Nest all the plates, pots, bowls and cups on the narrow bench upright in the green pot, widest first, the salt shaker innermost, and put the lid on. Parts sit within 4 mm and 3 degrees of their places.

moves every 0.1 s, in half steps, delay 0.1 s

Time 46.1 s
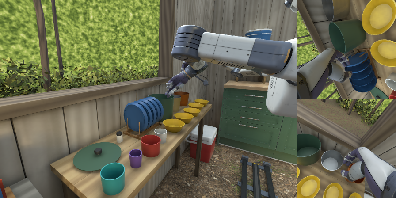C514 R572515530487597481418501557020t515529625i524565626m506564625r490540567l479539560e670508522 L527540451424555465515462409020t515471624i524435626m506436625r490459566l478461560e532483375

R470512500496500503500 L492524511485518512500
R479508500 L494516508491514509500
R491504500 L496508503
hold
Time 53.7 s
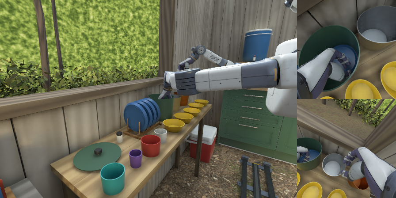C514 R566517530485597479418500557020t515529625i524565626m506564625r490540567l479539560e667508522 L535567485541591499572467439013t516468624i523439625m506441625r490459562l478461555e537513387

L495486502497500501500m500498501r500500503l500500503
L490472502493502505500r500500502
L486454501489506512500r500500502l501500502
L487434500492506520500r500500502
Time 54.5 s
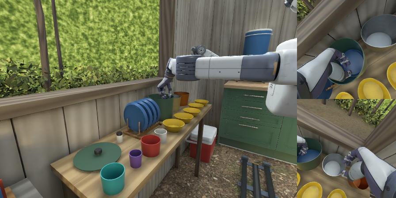C514 R566517530485597479418500557020t515529625i524565626m506564625r490540567l479539560e667509522 L530547483516598490574481436018t515470624i523437625m506437625r490459566l479461559e536497389

L488462462479536532500m500499500
L484480453472544528500
L481486450467548528500
L484486449465550527500
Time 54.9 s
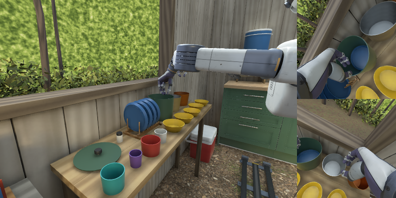C514 R566517530485597479418500557020t515529625i524565626m506564625r490540567l479539560e667509522 L526540472486594469554481418020t515470624i523436625m506436625r490459566l479461560e535491385

L485486447465550527500e491468475
L486488445465550527500e490468472
L484494444465548527500e490470468
L484500444465550527500
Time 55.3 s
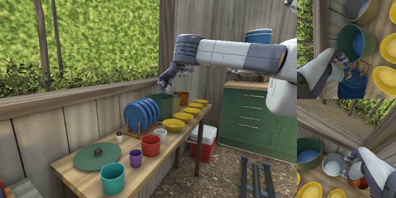C514 R566517530485597479418500557020t515529625i524565626m506564625r490540567l479539560e667508522 L522538460456579458529468410020t515470624i523436625m506436625r490459566l479461560e533485379

L484506444465548527500
L485512447466548525500
L487518448469546524500
L488518455474538520500
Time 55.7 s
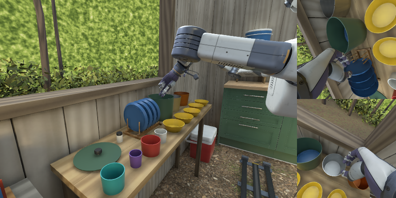C514 R566517530485597479418500557020t515529625i524565626m506564625r490540567l479539560e667508522 L518539451432561460508452412020t515470624i523436625m506436625r490459566l479461560e530482372

L490516468481526515500
L495510484489516508500
L498504495
hold
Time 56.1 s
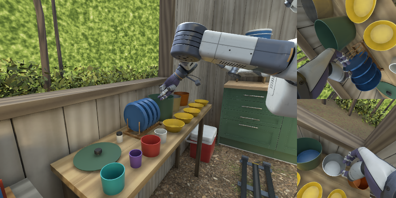C514 R566517530485597479418500557020t515529625i524565626m506564625r490540567l479539560e667508522 L517541447423553465500444417020t515470624i523436625m506436625r490459566l479461560e529482368

L500500500
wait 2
L498504499
L493508496
L488514493
L481518492499500502500
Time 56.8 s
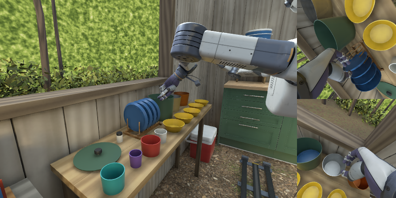C514 R566517530485597479418500557020t515529625i524565626m506564625r490540567l479539560e667508522 L516542446423553465500445417020t515470624i523436625m506436625r490459566l479461560e529483368

L478522491
L476524490
L476524490e495508488
L478522491t500495500i500504500m500505500e497504489
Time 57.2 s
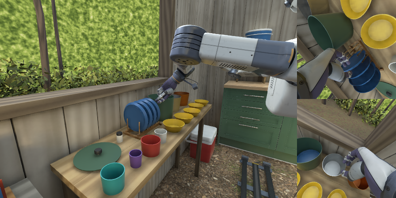C514 R566517530485597479418500557020t515529625i524565626m506564625r490540567l479539560e667508522 L511547444423552464501444417020t515470624i523436625m506436625r490459566l479461560e528485366

L484516492
L491510495t500495500i500504500m500505500
Lt500496500i500504500m500505500
L498502499t500496500i500504500m500505500
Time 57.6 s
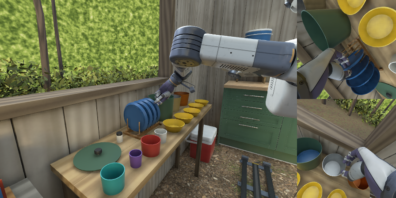C514 R566517530485597479418500557020t515529625i524565626m506564625r490540567l479539560e667509522 L509549443423552464501444417008t516465624i523441625m506442626r490459566l479461560e528486364

Lt499496500i500504500m500506500
Lt499496500i500504500m500506500
Li500504500m500501499
L500494500t500500499i500505500m500500499
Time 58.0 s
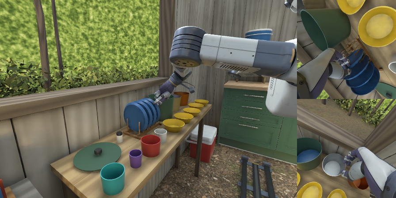C514 R566517530485597479418500557020t515529625i524565626m506564625r490540567l479539560e667509522 L509549443423552464500444417001t515462625i523446625m506446626r490459566l479461560e528486364

L500480500t500494498i500501499m500504498
L500458500t501487496i499504498m499509497r500500498l500499498
L500432500t502480493i498506497m499512495r500500497l501500497
L501412503501498498500t503480492i498507497m499513493r500500497l501499497
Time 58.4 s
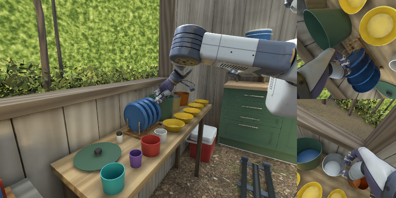C514 R566517530486597479418500557020t515529625i524565626m506564625r490540567l479539560e667509522 L508542443423552464500444417000t514460624i523448625m506446627r490459564l479461558e528482363

L503406504504496497500m499514493r500500497l501499497
L507408513510488494500r500500497e511458501
L511418526520476488500r500500497l500500498e513464514
L517432541530464482500r500500497l500500498
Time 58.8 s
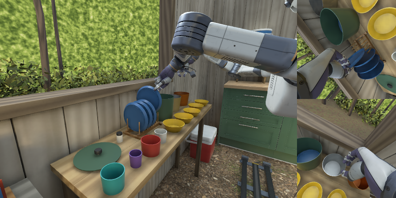C514 R566517530486597479418500557020t515529625i524565626m506564625r490540567l479539560e667508522 L509526444427557463503448414000t515459624i523447625m507447626r490459561l479460555e530474363

L522446552535456476500
L525452560541454474500r500499497l500499498
L528460562541452474500
L528464562541452474500
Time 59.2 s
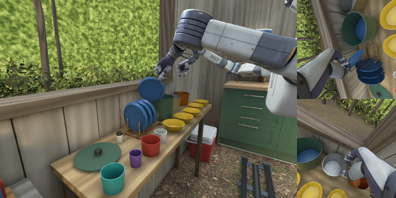C514 R566517530486597479418500557020t515529625i524565626m506564625r490540567l479539560e667508522 L516514457453580462527472408000t515459624i523447625m507447626r490459558l478459552e533473371

L530466563541452474500t502482493r500499499l500499499e518496539
L530470563543452475500e517496536
L530474563543452475500e515500533
L531482561541452474500r499499499e513506532
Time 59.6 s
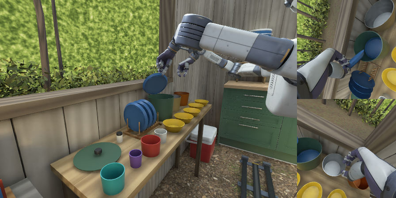C514 R566517530485597479418500557020t515529625i524565626m506564625r490540567l479539560e667508522 L523509470480595477555491417000t515459624i523447625m507447626r490458557l478458551e536473379

L530488559541454474500e511510531
L528494551534460479500e510510523
L519496537524472485500
L511500522514484491500
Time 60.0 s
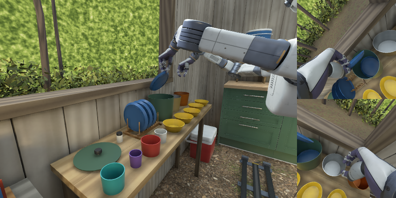C514 R566517530486597479418500557020t515529625i524565626m506564625r490540567l479539560e667508522 L528507481497600495574499432000t515459624i523446625m507447626r490457556l478458551e538474385

hold
L502500501503498499500
hold
hold
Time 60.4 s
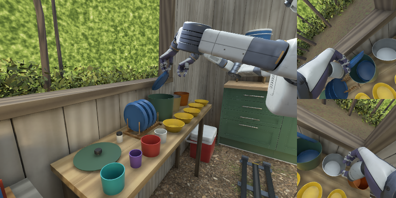C514 R566517530486597479418500557020t515529625i524565626m506564625r490540567l479539560e667508522 L529507483500600500577500436000t515459624i523446625m507447626r489457556l478458551e538475385

L500514500
L500532500
L499562502
L499584502
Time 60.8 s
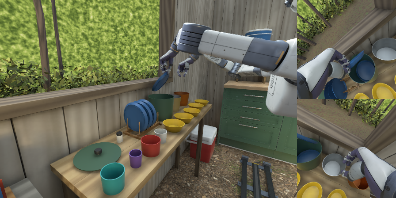C514 R566517530485597479418500557020t515529625i524565626m506564625r490540567l479539560e667508522 L529514483500600500577500436000t515459624i523446625m507448626r489457556l478458551e537478385

L499602502e487546495
L500604500e488544496
L500608500e490550497
L500608500e493552501
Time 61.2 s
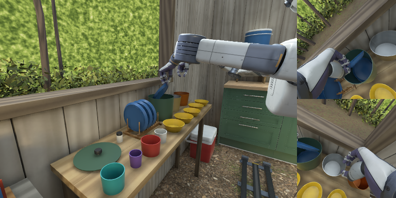C514 R566517530486597479418500557020t515529625i524565626m506564625r490540567l479539560e667508522 L529532483500600500577500436000t515459624i523446625m507448626r489457556l478458551e535488384

L503600499
L504590497498500499500
L506576497496500495500
L507560495491500491500
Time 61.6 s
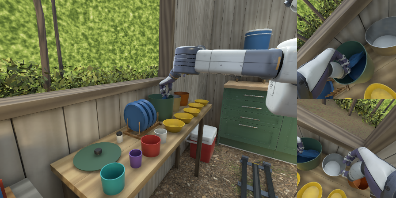C514 R566517530486597479418500557020t515529625i524565626m506564625r490540567l479539560e667508522 L530552483501600499577498436000t515459624i523446625m507448626r489457556l478458551e534498385

L506548492486500484500t501483493m499512493
L505544491481500476500
L504538493477500474500t500480492i499507497
L505536496479500475500t499484494i500504498m497508496e517514527
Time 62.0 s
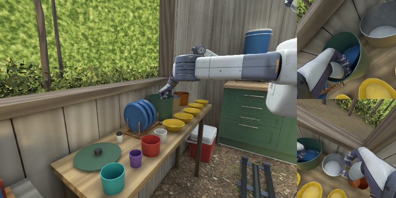C514 R566517530485597479418500557020t515529625i524565626m506564625r490540567l479539560e667508522 L531562481514598489576482437000t516462625i522449624m508450624r489457556l478458551e536503388

L501526498483500480500t500493498i500500501m499502499
L497514501489500487500t501498499i500496501m500498500
L497504501493500492500t501499499i500494501m501496501
L497502501497500496500t500501499i501492500m501494500
